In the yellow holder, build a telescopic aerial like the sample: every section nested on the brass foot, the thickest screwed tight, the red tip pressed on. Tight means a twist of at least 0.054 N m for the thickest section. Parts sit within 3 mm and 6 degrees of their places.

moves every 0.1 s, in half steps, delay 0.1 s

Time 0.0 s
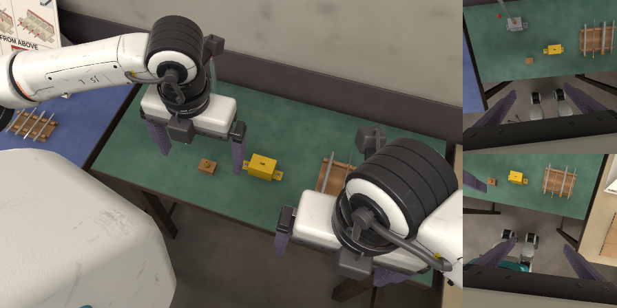C561 R529631278500600500595500470128e572556217 L480642326500600500595500470128e407592323

hold
L500502500500498500500
L500504502500496500494e498492498
L498508506500492500500e494492498
L496510508500484500487
L496516512500478500500
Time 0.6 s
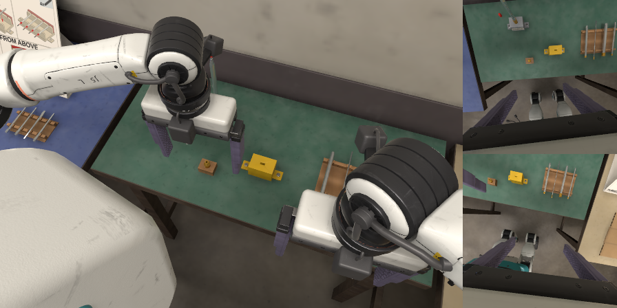C561 R529631278500600500595500470128e572556217 L480643326500600500596500473122e407591323

L496520516500474500493
L497524518500470500500
L496526516500468500493
L496526516500468500500
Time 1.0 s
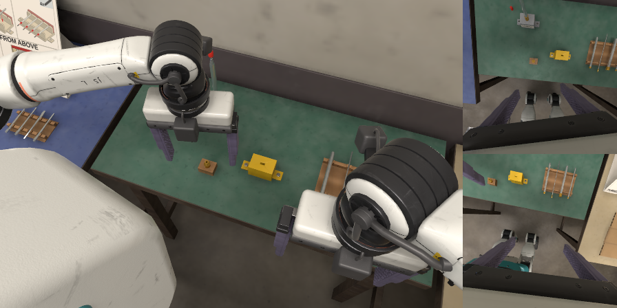C561 R529631278500600500595500470128e572556217 L479647329500600500600500493108e406593323

L499524518500470500493
L499524518500470500500
L499524518500470500493
L497524518502470500500
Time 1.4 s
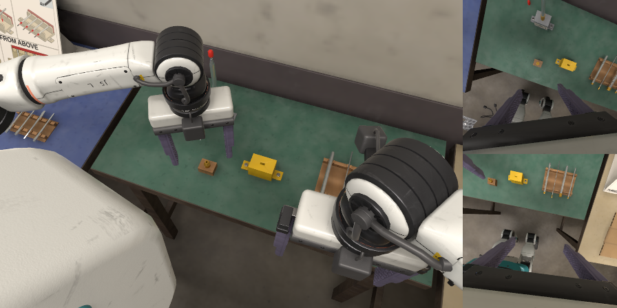C561 R529631278500600500595500470128e572556217 L479652333500600500599500517094e405595324

L496524516502468500493
L498524514500468500500
L500526514500470500493
L498526516500470500500
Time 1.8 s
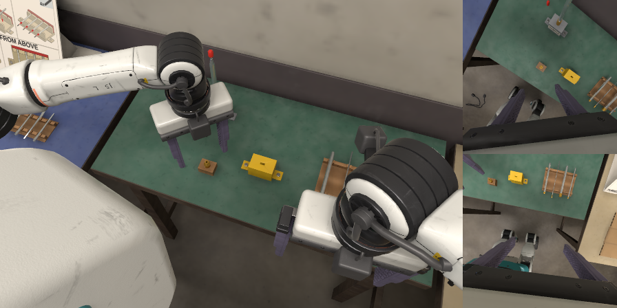C561 R529631278500600500595500470128e572556217 L478658337499600500591500541080e405597324

L496524516500470500493
L496524516500470498500
L496524514500470498493
L496524516500468500500
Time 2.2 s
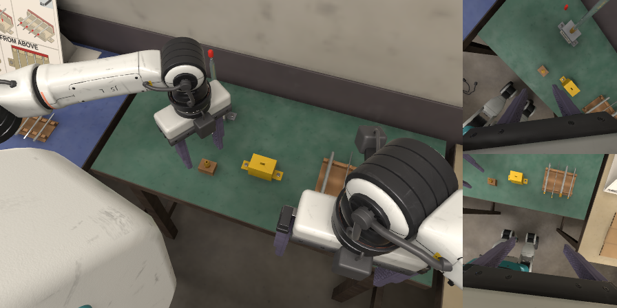C561 R529631278500600500595500470128e572556217 L478664341500600500579500561066e404600325

L497524518502468500493
L497524518502470500500
L497524518500470500494
L499526518500470500500e502504500
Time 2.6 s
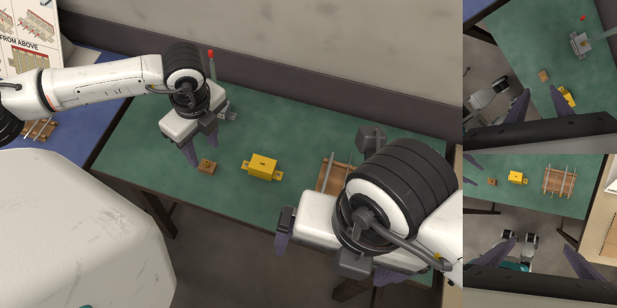C561 R529631278500600500595500470128e572556217 L477669344500600500562500578052e404602325

L499526518500470500494
L500530516500472500500
L500540512500476500500
L500542508502484500500
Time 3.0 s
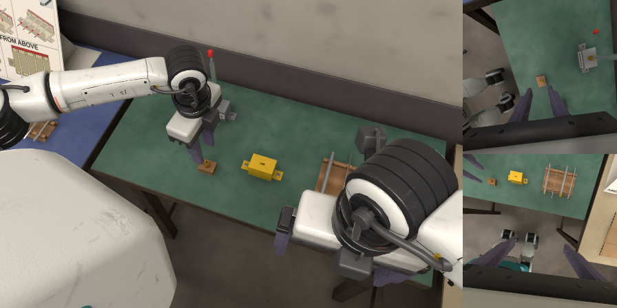C561 R529631278500600500595500470128e572556217 L477675348500600500543501591040e405605325

L500540502502492500500
L500534500
L498522500
L500510502
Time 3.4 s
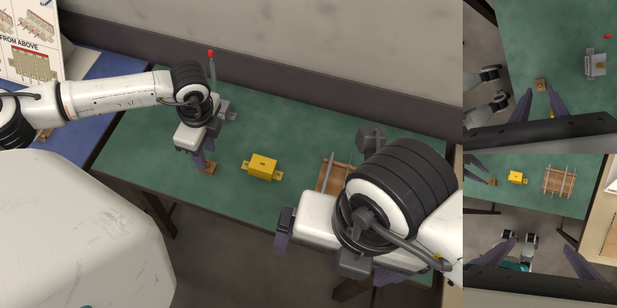C561 R529631278500600500595500470128e572556217 L477684349499600500535500594040e406609326

L500504500
hold
hold
hold
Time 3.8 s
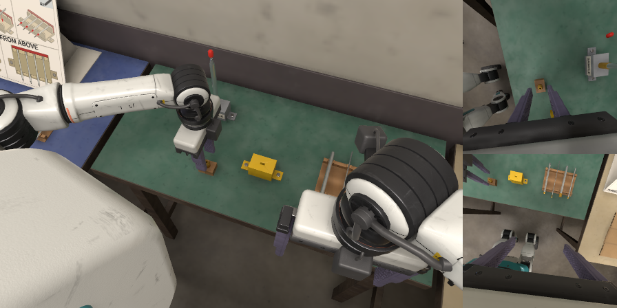C561 R529631278500600500595500470128e572556217 L477686349500600500535500594040e406609326

L500502500
L500504500498498500496
L498510502
L498514502500500500490
L500518500
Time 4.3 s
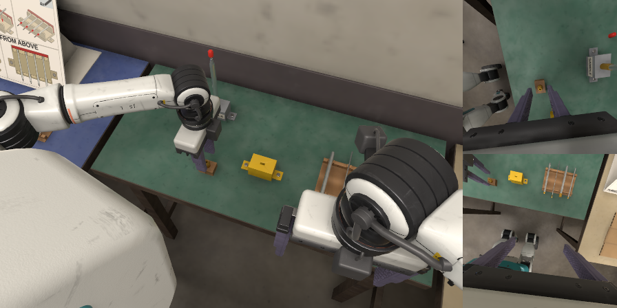C561 R529631278500600500595500470128e572556217 L476687350500600500534501594031e406610326

L500522500500500500497
L502522502
L502518500
L500510498
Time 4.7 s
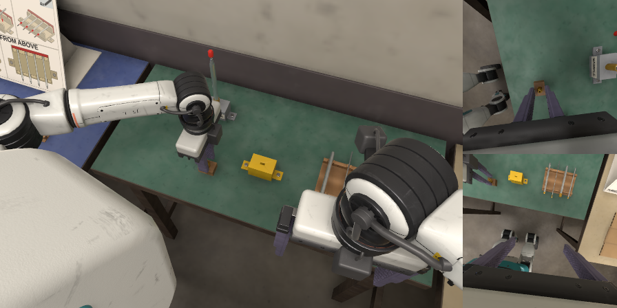C561 R529631278500600500595500470128e572556217 L477692350500600500534501594027e406612326

L500506498
hold
hold
hold
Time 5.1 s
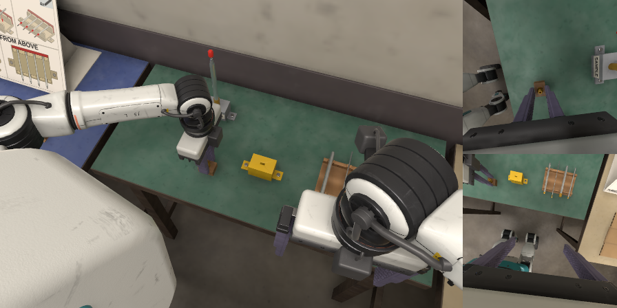C561 R529631278500600500595500470128e572556217 L477693349500600500534500594027e406613326

L498500502
L498502502
L500504502
L500504502
L500502502
